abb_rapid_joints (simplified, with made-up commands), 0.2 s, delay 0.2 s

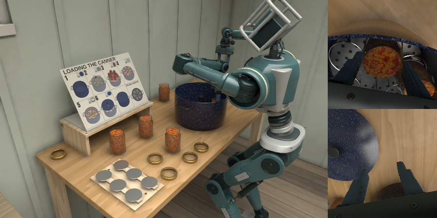R joints 126 61 -116 101 -72 94 -60, 439 -331 250, -1 0 -100, -99 -11 1, 50. L joints 102 10 -101 117 96 -78 -45, 296 -21 129, 1 1 -100, -49 87 1, 66. Torso joints 308. Base. Camera -336 1241 765, 57 -69 -45, -77 -64 1
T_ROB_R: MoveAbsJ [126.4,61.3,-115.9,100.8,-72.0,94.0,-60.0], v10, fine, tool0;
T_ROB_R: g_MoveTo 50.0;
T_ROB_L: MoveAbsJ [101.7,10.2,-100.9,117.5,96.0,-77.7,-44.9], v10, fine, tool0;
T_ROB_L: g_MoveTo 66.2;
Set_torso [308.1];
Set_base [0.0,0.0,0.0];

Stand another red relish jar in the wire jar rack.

T_ROB_L: MoveAbsJ [101.6,10.1,-100.9,117.5,96.0,-77.7,-44.9], v10, fine, tool0;
T_ROB_L: g_MoveTo 80.3;
Set_base [-0.1,0.3,0.0];
